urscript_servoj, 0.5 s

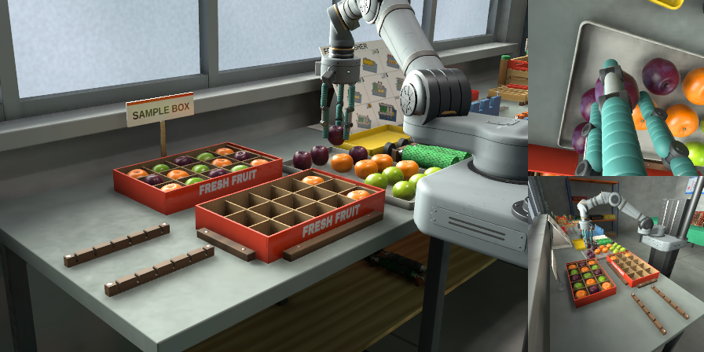R joints -5 35 49 61 -23 82 -25, 624 -226 84, 0 0 -100, -48 -88 -1, 46. Torso joints 693. Base. Camera -337 1021 497, 66 -67 -33, -71 -71 1
servoj([-0.0857, 0.6178, 0.8626, 1.0727, -0.4021, 1.4250, -0.4381])
rq_move(162)
set_torso([0.693])
set_base([0.000, 0.000, 0.0000])

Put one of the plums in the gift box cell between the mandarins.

servoj([-0.4236, 0.9318, 0.5585, 1.6062, -0.3124, 1.1523, -0.4499])
rq_move(166)
